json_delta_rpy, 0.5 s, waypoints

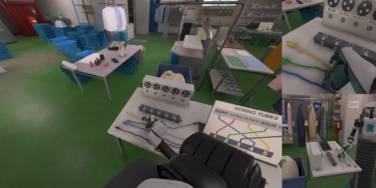R 350 -328 842, 36 24 -90, 57 -82 1, 14, tips 17 26 107, 18 67 108, 6 44 74, -10 40 66, -21 39 60. Base. Head -36 42. Camera 61 -53 1517, 60 -43 -67, -59 -81 0

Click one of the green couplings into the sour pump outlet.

{"arm": {"position": {"x": -0.1, "y": 0.3, "z": 35.3}, "rotation": {"roll": 0.0, "pitch": 0.0, "yaw": -0.1}, "thumb": {"thumb_x": -0.3, "thumb_y": 0.1, "thumb_z": -0.1}, "index": {"index_x": -0.2, "index_y": 0.3, "index_z": 0.0}, "middle": {"middle_x": 0.1, "middle_y": -0.2, "middle_z": -0.1}, "ring": {"ring_x": 0.0, "ring_y": 0.0, "ring_z": 0.1}, "little": {"little_x": 0.2, "little_y": 0.0, "little_z": 0.1}}}
